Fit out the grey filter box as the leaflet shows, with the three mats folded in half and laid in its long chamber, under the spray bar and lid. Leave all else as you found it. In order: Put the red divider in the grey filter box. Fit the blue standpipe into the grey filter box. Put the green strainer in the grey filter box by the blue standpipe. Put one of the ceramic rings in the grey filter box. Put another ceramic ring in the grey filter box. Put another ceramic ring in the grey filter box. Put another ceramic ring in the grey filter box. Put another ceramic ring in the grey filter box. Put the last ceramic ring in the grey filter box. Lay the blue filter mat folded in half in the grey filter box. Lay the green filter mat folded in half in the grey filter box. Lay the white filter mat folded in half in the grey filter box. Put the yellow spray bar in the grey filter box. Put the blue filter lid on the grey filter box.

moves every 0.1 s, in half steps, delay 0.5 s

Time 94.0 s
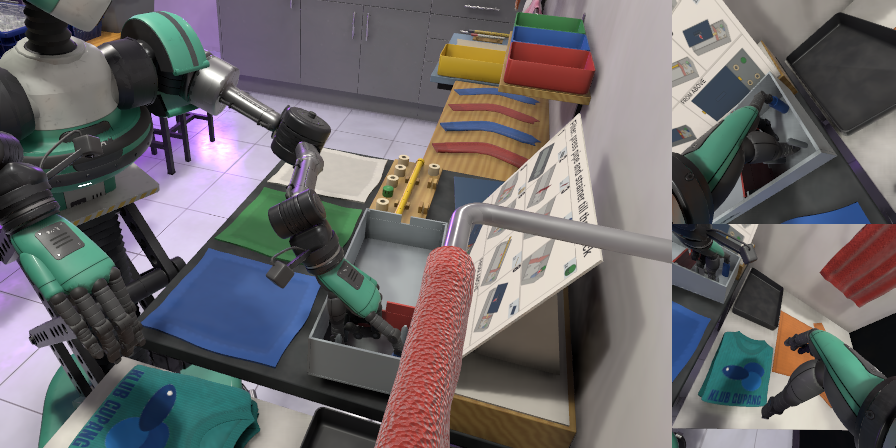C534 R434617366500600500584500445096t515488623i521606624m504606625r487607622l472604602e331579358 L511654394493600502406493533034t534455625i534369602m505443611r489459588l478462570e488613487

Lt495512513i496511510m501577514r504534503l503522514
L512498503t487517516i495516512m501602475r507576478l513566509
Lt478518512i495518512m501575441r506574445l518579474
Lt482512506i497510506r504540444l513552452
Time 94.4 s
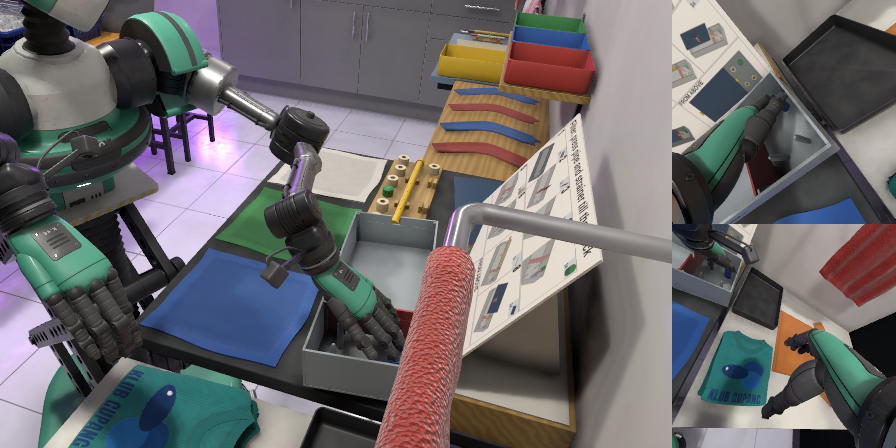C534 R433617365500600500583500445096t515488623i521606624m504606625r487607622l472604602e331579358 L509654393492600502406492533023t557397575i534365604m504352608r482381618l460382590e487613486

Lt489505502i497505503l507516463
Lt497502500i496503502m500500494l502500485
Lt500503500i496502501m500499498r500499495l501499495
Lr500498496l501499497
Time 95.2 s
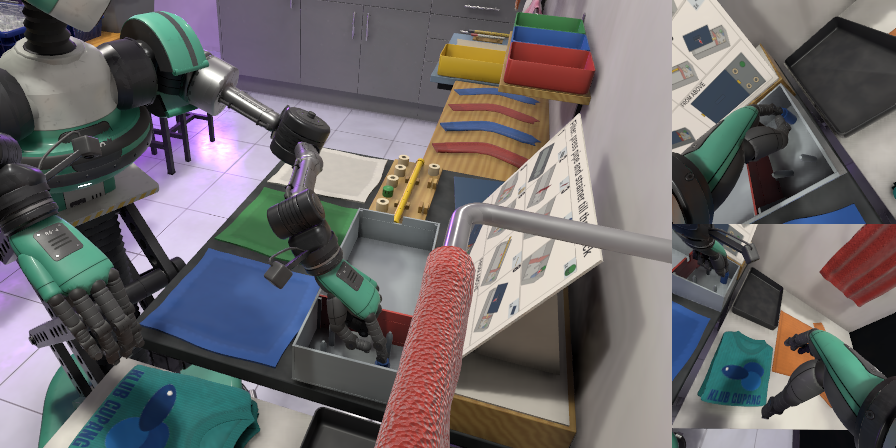C534 R434617365500600500583500445096t515488623i521606624m504606625r487607622l472604602e331579358 L511654393493600501406493533000t533419594i532391622m505460565r490464563l478464557e487613486

L500492502506498503500i495499499
L500490500506498503500
L500490502504498500500i496499500
L502488504
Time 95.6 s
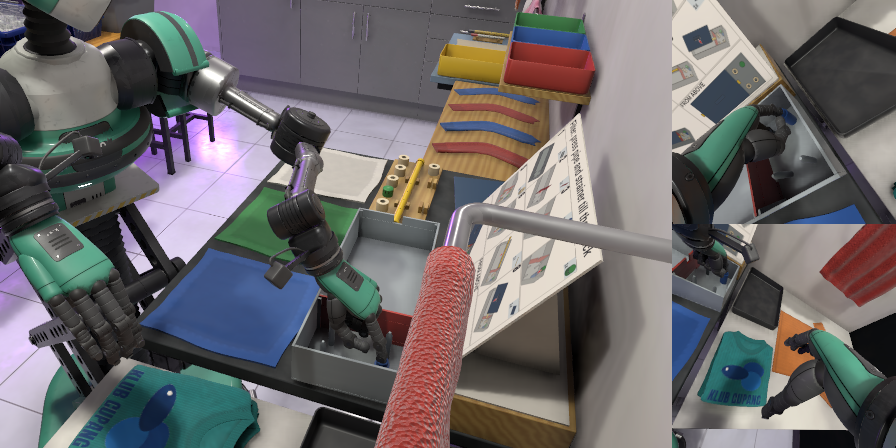C534 R434617365500600500583500445096t515488623i521606624m504606625r487607622l472604602e331579358 L511654393493600501406493533000t533422594i530391622m505459564r490463559l478463555e487613486

L502488504
L502490504i498499499
L500490504500498498500i498498499
L500490504i499498499
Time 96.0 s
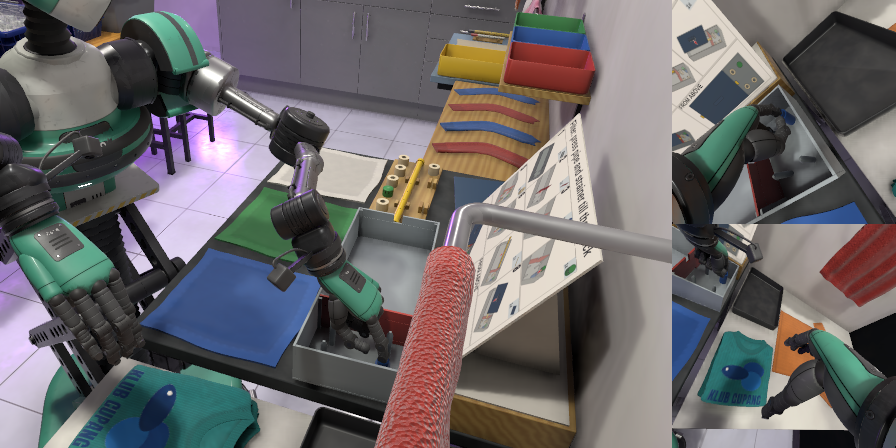C534 R434617365500600500583500445096t515488623i521606624m504606625r487607622l472604602e331579358 L511653392490599505406489533000t533422595i527391621m505459564r490462559l478463555e487612483

L500490504
hold
hold
Li499498500
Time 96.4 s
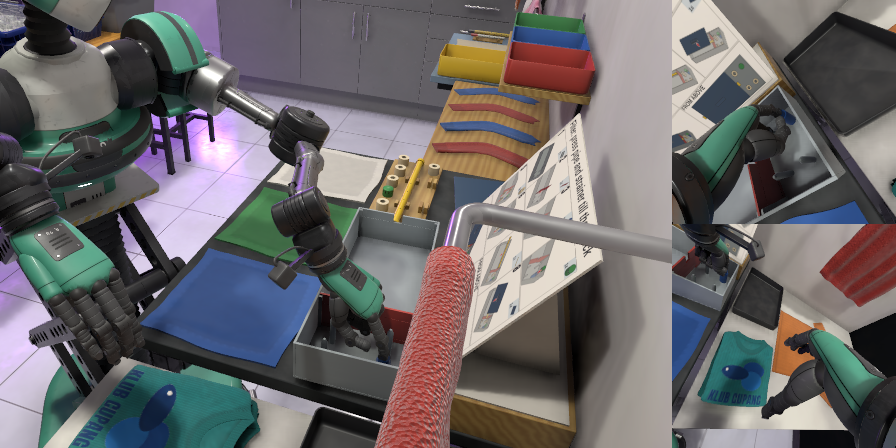C534 R434617365500600500583500445096t515488623i521606624m504606625r487607622l472604602e331579358 L511652392490599505406489532000t533422595i527391621m505459564r490462559l478463555e487611483

hold
hold
L499498506
L501500510i499497498
L503502512i499496498
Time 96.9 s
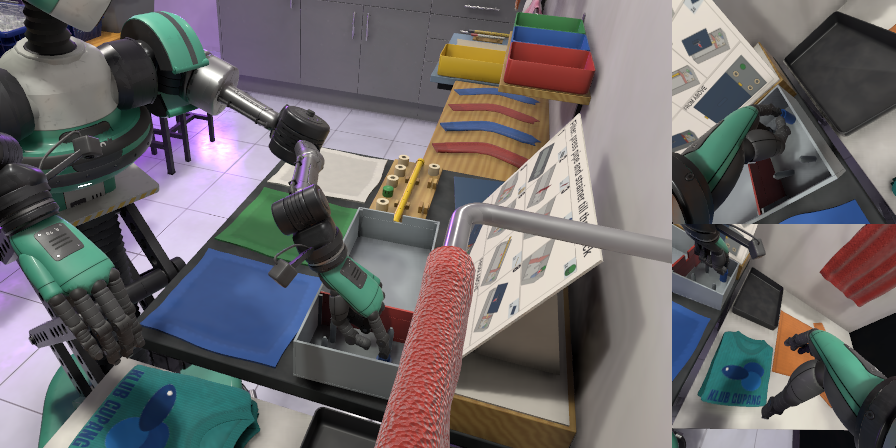C534 R434617365500600500583500445096t515488623i521606624m504606625r487607622l472604602e331579358 L511651393490599506406488532000t533422595i528391621m505459564r490462559l478463555e487611483

L503502514i498498499
L503504514498508498500
L504504517496518498500i496501500
L508504517496524498500i496500500
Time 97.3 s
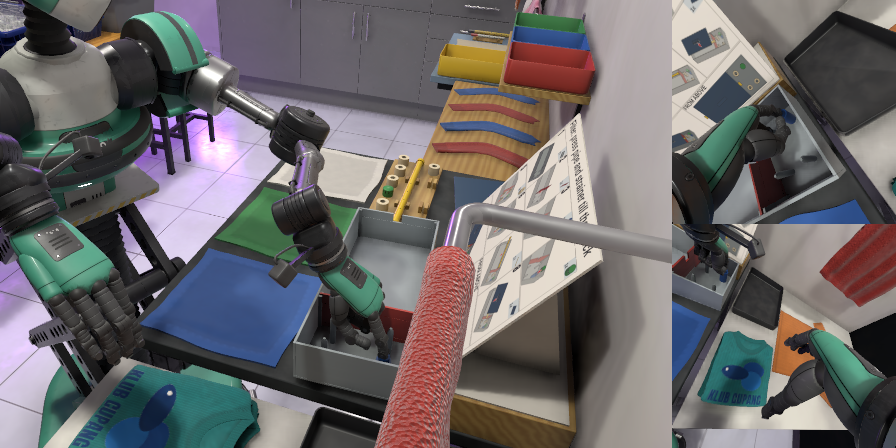C534 R434617365500600500583500445096t515488623i521606624m504606625r487607622l472604602e331579358 L511652393490599506406488532000t533422595i529390622m505459564r490462559l478463555e487611483

L508504517496526500500i496500500
L509504515496526500500
L509504515496526500500i496501501
L511504513496526500500
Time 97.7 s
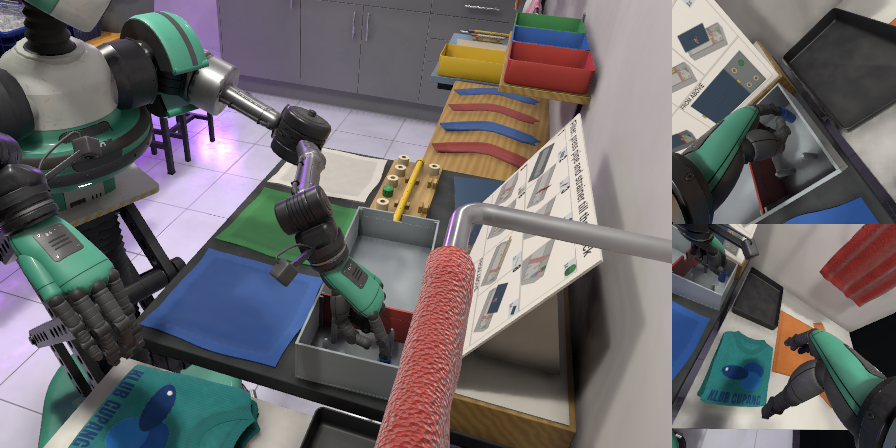C534 R434617365500600500583500445096t515488623i521606624m504606625r487607622l472604602e331579357 L512653395490599506408489538000t533422595i530389621m505459564r490462559l478463555e488612487

L513508513496526500500i497503501
L513510513496524502500i497503501
L513514513498524502500e505498527
L513514513498526502500i498503502
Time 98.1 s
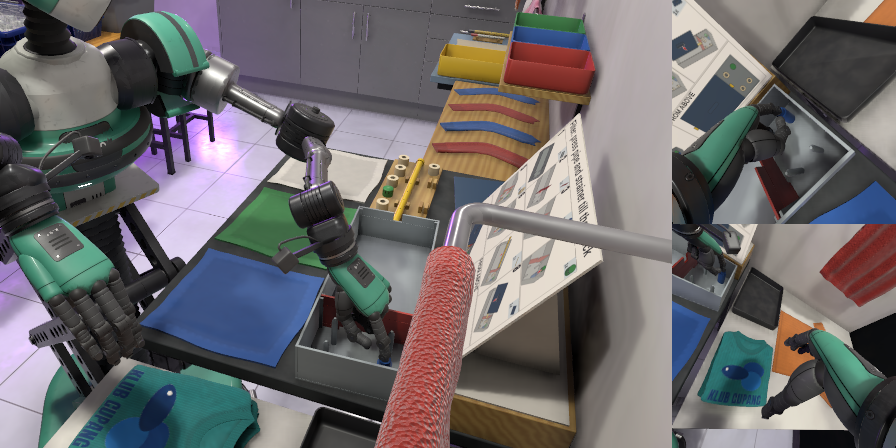C534 R434617365500600500583500445096t515488623i521606624m504606625r487607622l472604602e331579358 L514655397490599506416489553000t533422595i529388620m505459564r490462559l478463555e489613492

L513516513500526502500i498504502
L513518511500526504500
L513520511502524504500
L507518509502516504500i499505502
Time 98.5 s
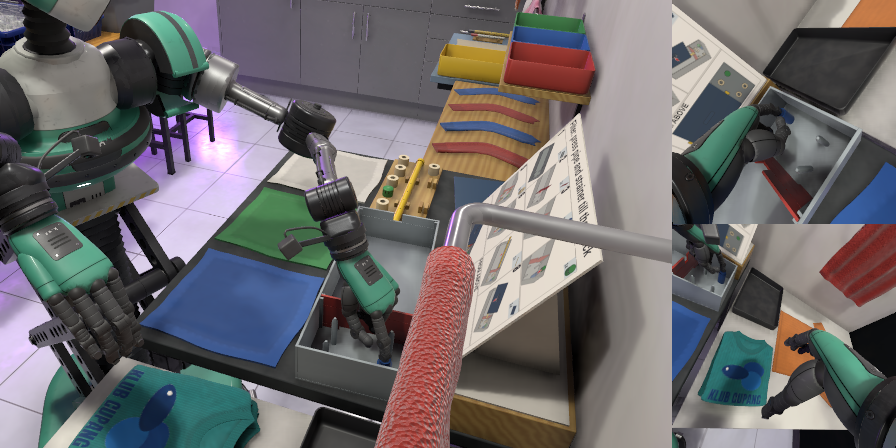C534 R433617365500600500583500445096t515488623i521606624m504606625r487607622l472604602e331579358 L516655399491600505429490570000t533422595i528388620m505459564r490462559l478463555e491613498

hold
Li499506502
L499516506
Li499506502
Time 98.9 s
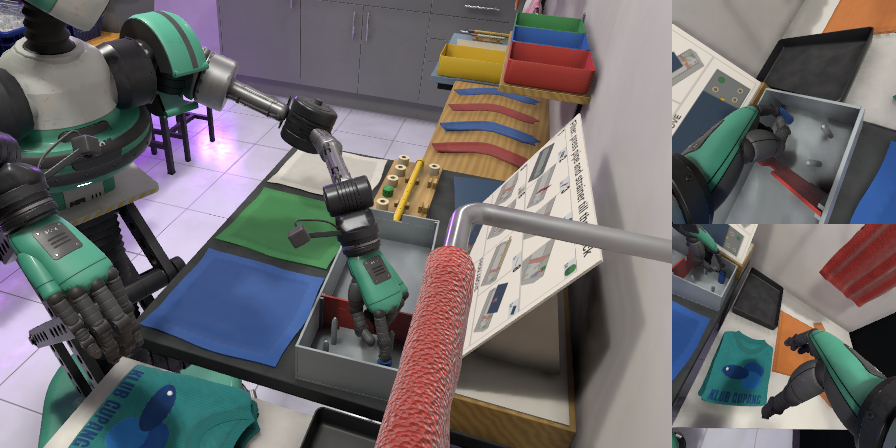C534 R433617365500600500583500445096t515488623i521606624m504606625r487607622l472604602e331579358 L519656400492600504442492581000t533422595i528388621m505459564r490462559l478463555e491613501

hold
Li499506503
Rt518509502i501507497m500503500r500501500
Rt548539497i502520490m500516497r499508497l499502499
Rt558569479i504529482m500529491r498521491l496506496
Rt535587459i505530476m500537482r497525486l492512490
Rt497577456m501528481r496525482l491514488 Li499506502
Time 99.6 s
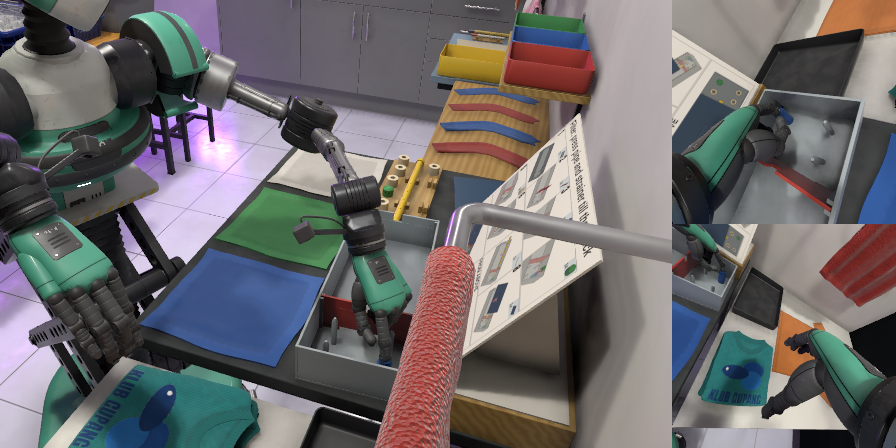C534 R433617365500600500583500445096t515488623i521606624m504606625r487607622l472604602e331579358 L519656400492600503446493584000t533422595i528389621m505459564r490462559l478463555e491613502

Rt480547472r497516487l492513487
Rm500506493r498510490 Li499507502
Rt488507498
R504502500t494504499
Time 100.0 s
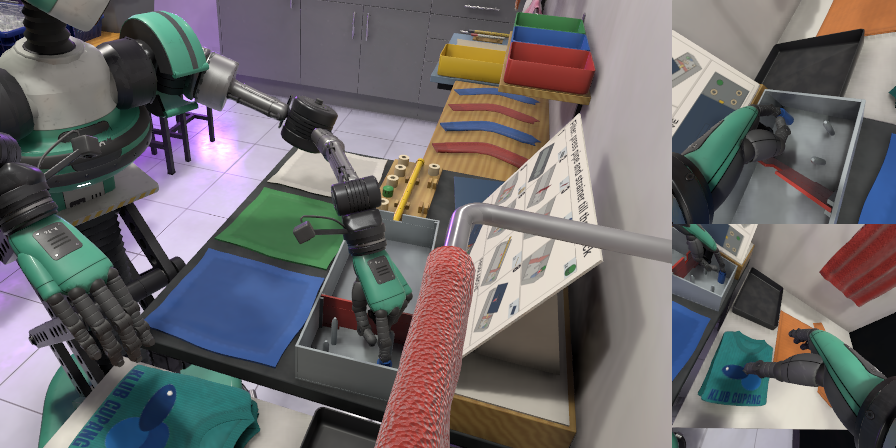C534 R433617365500600500583500445076t574539612i524630611m504630619r486622616l469608600e331579358 L519656400492600503446493584000t533422595i529389621m505459564r490462559l478463555e491613502

R516508504500494498500l500501499
R533516509498488496500 Li499507503
R553526515497482494500l500501499
R570536519497478490500t501500500
